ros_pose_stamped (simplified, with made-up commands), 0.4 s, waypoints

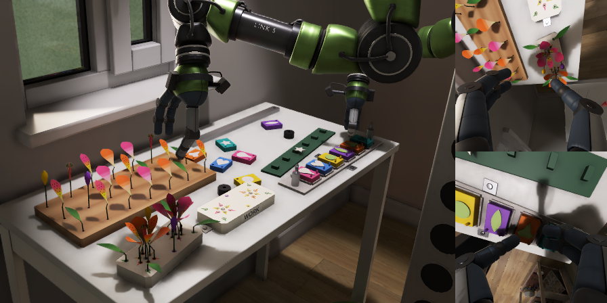R 270 -217 55, 1 -2 -100, 46 -89 2, 32, tips 0 -25 129, 12 24 131, -12 24 131. L 316 422 221, 24 14 -96, -92 35 -18, 64, tips 0 41 146, 12 -40 147, -12 -40 147. Base. Camera -318 1021 608, 58 -69 -43, -76 -65 4
right_pose: {position: {x: 0.2697, y: -0.2167, z: 0.0553}, orientation: {x: 0.972, y: 0.236, z: 0.002, w: 0.010}}
right_gripper: {position: 0.0322}
right_thumb: {thumb_x: 0.0000, thumb_y: -0.0250, thumb_z: 0.1290}
right_index: {index_x: 0.0115, index_y: 0.0244, index_z: 0.1307}
right_middle: {middle_x: -0.0115, middle_y: 0.0244, middle_z: 0.1308}
left_pose: {position: {x: 0.3165, y: 0.4215, z: 0.2214}, orientation: {x: -0.570, y: 0.809, z: -0.012, w: 0.140}}
left_gripper: {position: 0.0639}
left_thumb: {thumb_x: 0.0000, thumb_y: 0.0411, thumb_z: 0.1456}
left_index: {index_x: 0.0115, index_y: -0.0397, index_z: 0.1469}
left_middle: {middle_x: -0.0115, middle_y: -0.0401, middle_z: 0.1469}
base: {forward: 0.0000, left: 0.0000, turn_left: 0.000}

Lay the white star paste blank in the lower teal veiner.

right_pose: {position: {x: 0.3107, y: -0.2518, z: 0.0632}, orientation: {x: 0.995, y: 0.097, z: 0.000, w: 0.001}}
right_thumb: {thumb_x: 0.0000, thumb_y: -0.0250, thumb_z: 0.1289}
right_index: {index_x: 0.0115, index_y: 0.0245, index_z: 0.1306}
right_middle: {middle_x: -0.0115, middle_y: 0.0245, middle_z: 0.1308}
left_pose: {position: {x: 0.3167, y: 0.4218, z: 0.2213}, orientation: {x: -0.570, y: 0.810, z: -0.012, w: 0.140}}
left_gripper: {position: 0.0643}
left_thumb: {thumb_x: 0.0000, thumb_y: 0.0406, thumb_z: 0.1456}
left_index: {index_x: 0.0115, index_y: -0.0394, index_z: 0.1469}
left_middle: {middle_x: -0.0115, middle_y: -0.0400, middle_z: 0.1469}
base: {forward: 0.0001, left: 0.0004, turn_left: 0.001}
